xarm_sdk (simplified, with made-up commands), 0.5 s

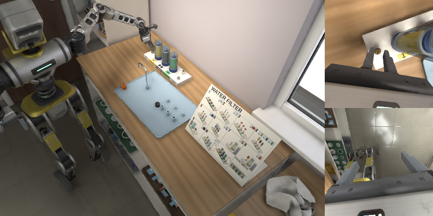R 288 -283 298, 0 0 -100, 0 -100 0, 110. L 54 773 81, 25 27 -93, 72 -69 0, 23. Base. Camera 1129 -305 1111, -45 50 -74, 74 67 0
right.set_servo_cartesian([288.0, -283.0, 298.2, 180.0, 0.0, -0.1])
right.set_gripper_position(850)
left.set_servo_cartesian([54.4, 772.8, 81.5, -179.8, -21.7, 46.3])
left.set_gripper_position(181)
base.move(0.0, 0.0, 0.0)

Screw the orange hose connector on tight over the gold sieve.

right.set_servo_cartesian([287.8, -283.2, 298.2, 180.0, 0.0, -0.1])
left.set_servo_cartesian([72.8, 709.2, 113.1, -178.5, -18.4, 29.7])
left.set_gripper_position(192)
